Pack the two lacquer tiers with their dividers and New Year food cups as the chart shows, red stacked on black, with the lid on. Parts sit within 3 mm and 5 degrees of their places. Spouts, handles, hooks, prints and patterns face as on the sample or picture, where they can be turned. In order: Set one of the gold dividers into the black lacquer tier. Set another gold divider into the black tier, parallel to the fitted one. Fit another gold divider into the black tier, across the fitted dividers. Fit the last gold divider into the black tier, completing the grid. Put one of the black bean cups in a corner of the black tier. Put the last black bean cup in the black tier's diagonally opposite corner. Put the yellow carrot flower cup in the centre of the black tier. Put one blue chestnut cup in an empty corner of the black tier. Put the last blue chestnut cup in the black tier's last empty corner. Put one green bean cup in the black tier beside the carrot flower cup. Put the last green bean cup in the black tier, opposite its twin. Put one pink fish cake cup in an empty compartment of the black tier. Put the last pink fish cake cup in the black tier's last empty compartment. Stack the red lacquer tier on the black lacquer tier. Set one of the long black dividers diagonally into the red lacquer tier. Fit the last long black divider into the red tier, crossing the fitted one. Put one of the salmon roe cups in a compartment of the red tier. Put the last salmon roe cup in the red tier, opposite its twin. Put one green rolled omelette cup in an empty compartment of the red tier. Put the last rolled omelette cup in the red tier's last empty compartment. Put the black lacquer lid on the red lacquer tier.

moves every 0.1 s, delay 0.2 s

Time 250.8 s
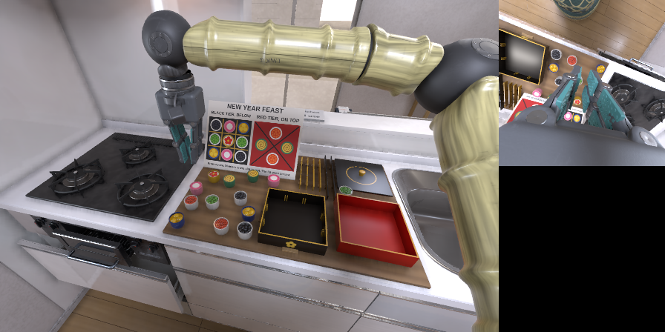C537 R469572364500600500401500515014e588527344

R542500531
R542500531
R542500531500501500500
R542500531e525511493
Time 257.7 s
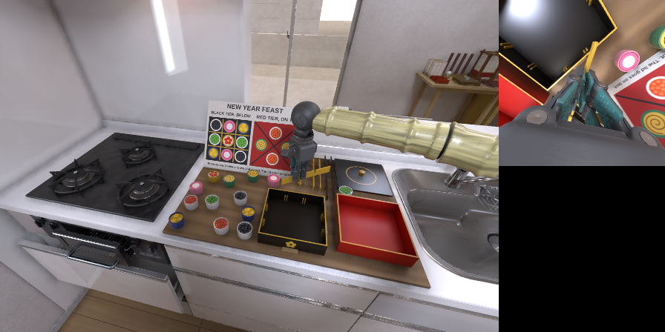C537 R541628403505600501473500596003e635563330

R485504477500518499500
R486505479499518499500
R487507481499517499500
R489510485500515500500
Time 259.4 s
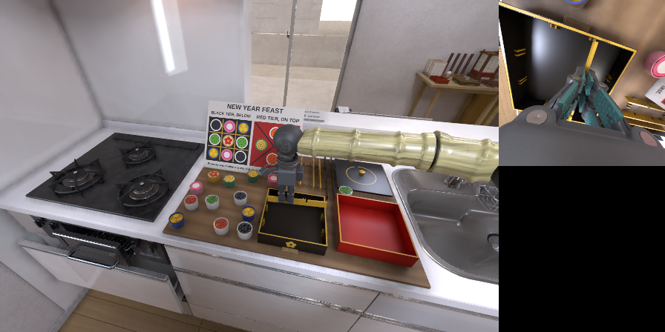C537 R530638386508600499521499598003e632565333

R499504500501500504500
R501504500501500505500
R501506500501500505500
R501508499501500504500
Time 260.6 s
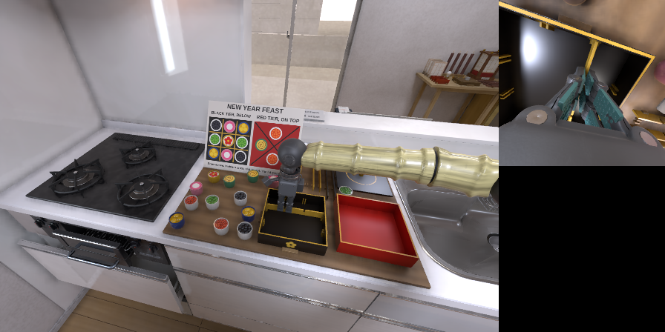C537 R530650386501600500521500598003e636573331

R500503499
hold
hold
R500501500500500500510
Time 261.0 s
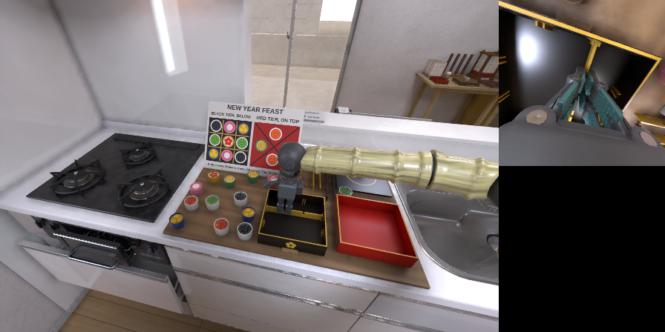C537 R530651386500600501521499598003e636574331

R500501500500500500508
R500501500
hold
hold
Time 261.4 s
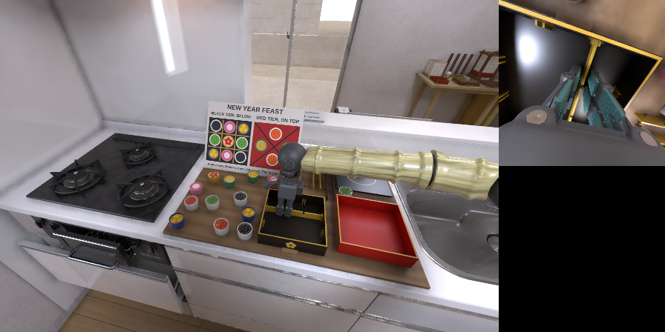C537 R530652386500600501521499598014e636574331

hold
R500495500
R499488500
R499481500
R500476501
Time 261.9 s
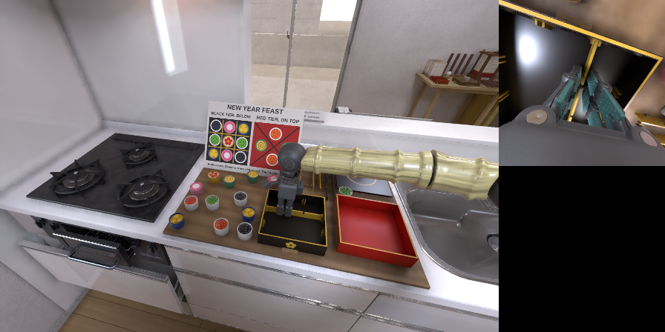C537 R530651386500600501521499598014e636574331

R500476501500497500500
R500478501500494500500e501491498
R502480503500489500500e501493498
R504482506500485500500e500495499
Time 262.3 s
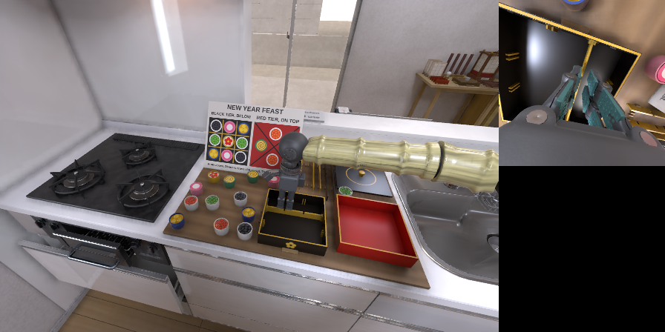C537 R530642387500600501519499598014e636569330

R505484510500482500500e499493500
R506488511500482500500e499495500
R507490513500482500500e501498499
R509492515500482499500
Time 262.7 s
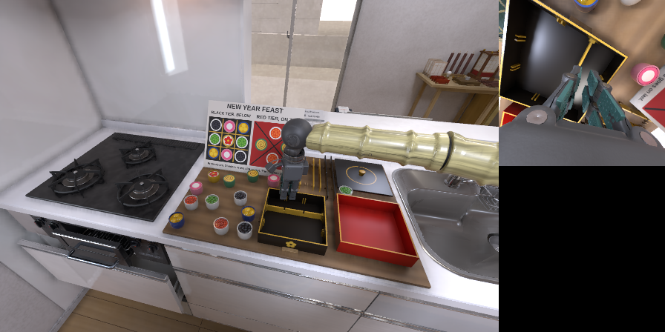C537 R532633389500600501498499600014e637565329

R510494516500482499500
R509495517500482500500
R510497517500482500500
R511498518500482500500
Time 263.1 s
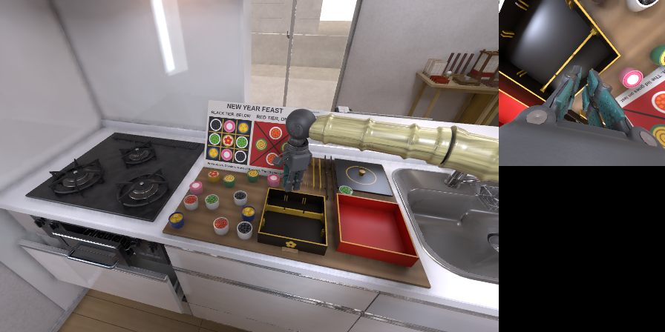C537 R536629396500600501471500596014e637564329

R511499519500482500500
R511499519500482500500e497505503
R512500519501482499500e497505503
R512500520501482499500
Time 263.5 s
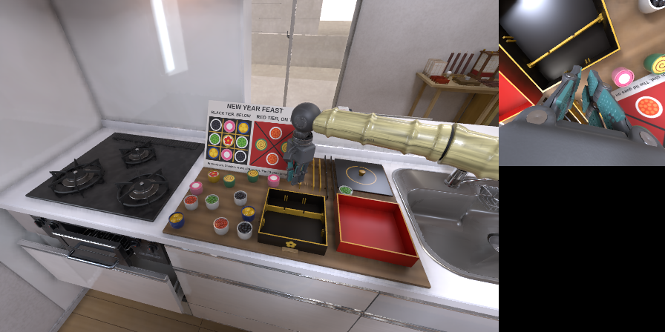C537 R541628405500600500443500582014e636565330

R511500520500482500500
R511501519500482500500
R511503518501482500500
R510503517501482500500
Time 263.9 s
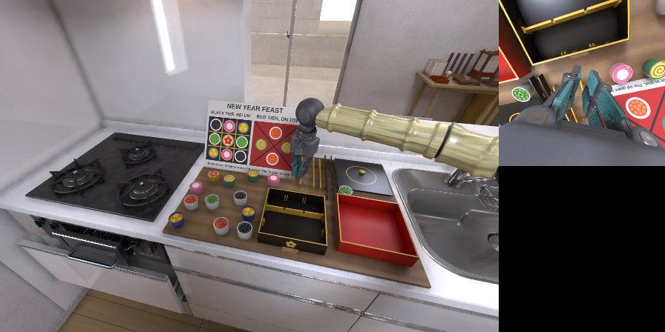C537 R546628412500600500425500566014e635565331

R509505517500482500500
R508506515500482500500
R507508512501484499500
R506508509501487499500
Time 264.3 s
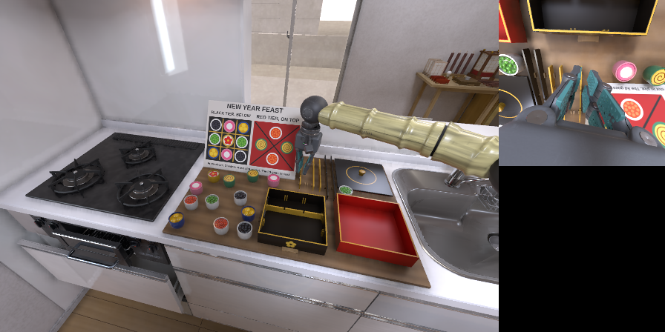C537 R551630421500600500408500539014e632567333

R503508505500491500500
R501506502500494500500
hold
hold
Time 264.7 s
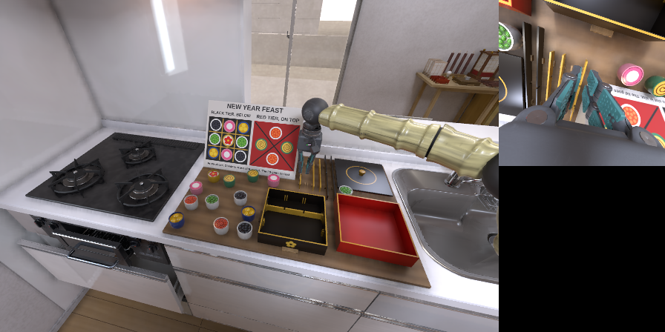C537 R553634425500600500403500523014e632569334

hold
hold
R499504502e499505501
R499509503e499508501
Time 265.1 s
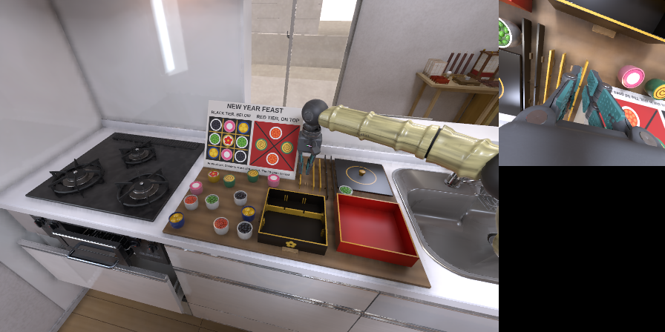C537 R553634425501600500402501521014e632569334

R498515504e497510503
R498518504
R498520503
R499521501
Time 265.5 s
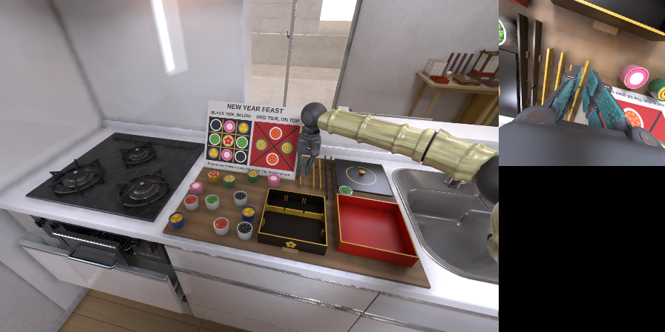C537 R553639426500600500402500521014e631573334

R499517501
R500514500
R500511499
R500507500
